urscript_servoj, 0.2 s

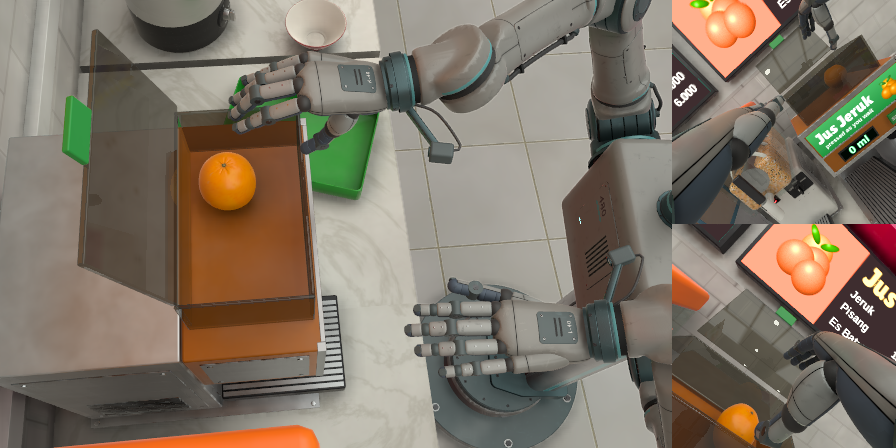R joints 158 11 52 70 -70 -47 68, 643 12 604, 68 10 -73, 72 11 69, 90, tips 15 -5 122, 21 99 120, 4 101 123, -12 101 119, -28 99 100. L joints 150 73 94 123 -57 -109 85, 412 220 504, 47 0 -88, -88 0 -47, 27, tips 56 -103 74, 27 -140 92, 4 -150 97, -17 -141 92, -40 -120 81. Torso joints 835. Camera 601 395 1252, -4 -39 -92, -100 0 4
servoj([2.7637, 0.1983, 0.9013, 1.2253, -1.2153, -0.8208, 1.1953]) # right
rq_move(8) # right
set_thumb([0.015, -0.005, 0.122]) # right
set_index([0.021, 0.099, 0.120]) # right
set_middle([0.004, 0.101, 0.123]) # right
set_ring([-0.012, 0.101, 0.119]) # right
set_little([-0.028, 0.099, 0.100]) # right
servoj([2.6133, 1.2662, 1.6382, 2.1398, -0.9886, -1.9046, 1.4847]) # left
rq_move(182) # left
set_thumb([0.056, -0.103, 0.074]) # left
set_index([0.027, -0.140, 0.092]) # left
set_middle([0.004, -0.150, 0.097]) # left
set_ring([-0.017, -0.141, 0.092]) # left
set_little([-0.040, -0.120, 0.081]) # left
set_torso([0.835])

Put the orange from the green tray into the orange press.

servoj([2.8320, 0.3185, 0.9949, 1.4116, -1.2733, -0.9431, 1.3102]) # right
rq_move(6) # right
servoj([2.6110, 1.2645, 1.6368, 2.1391, -0.9924, -1.9027, 1.4843]) # left
rq_move(183) # left
set_thumb([0.056, -0.103, 0.075]) # left
set_ring([-0.018, -0.142, 0.092]) # left
